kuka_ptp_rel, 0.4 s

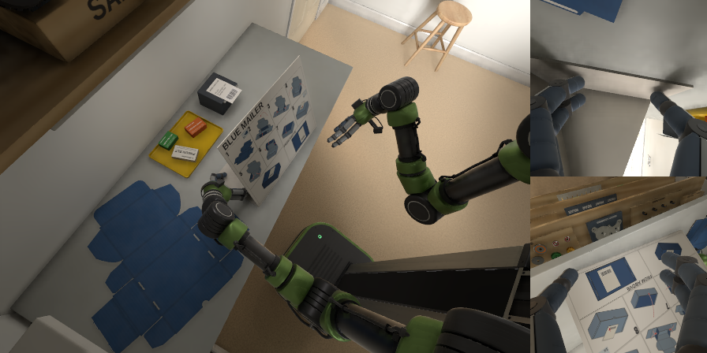R joints 19 -10 137 -1 -107 -109, 407 -248 919, 27 53 -80, -18 85 50, 99, tips 0 -59 146, 12 58 146, -12 58 146. L joints 3 5 94 37 -57 -164, 577 90 822, 5 -73 -68, 99 14 -8, 78, tips 0 48 146, 12 -48 147, -12 -48 147. Torso joints 590. Base. Camera 355 303 1617, 18 -35 -92, -77 -64 9

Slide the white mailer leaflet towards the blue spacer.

R: PTP_REL {A1 -0.02, A2 0.21, A3 -0.18, A4 -0.01, A5 -0.10, A6 0.01}
R: GRIP(99.9)
L: PTP_REL {A1 -3.02, A2 0.71, A3 -0.95, A4 -2.03, A5 1.89, A6 2.83}
L: GRIP(80.5)
